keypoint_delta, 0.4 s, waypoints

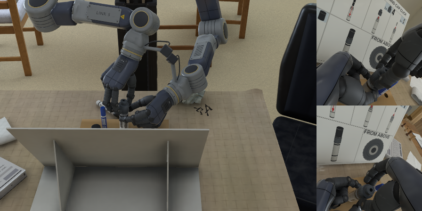R -103 693 920, 0 100 0, -67 0 -74, 31, tips 15 23 124, 24 69 125, 6 69 125, -10 43 56, -22 42 51. L -100 729 921, -95 31 2, 1 -1 100, 10, tips 15 -29 124, 15 -62 125, 7 -45 64, -10 -43 57, -22 -42 51. Base. Camera 1691, 0 60 80, 100 1 0

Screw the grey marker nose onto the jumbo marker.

R499500500455500518544501485t500500500i500501500m500500500r500499502l500499501 L500500500499500490499500510t501489497i502511496m500500499r500499499l500500500
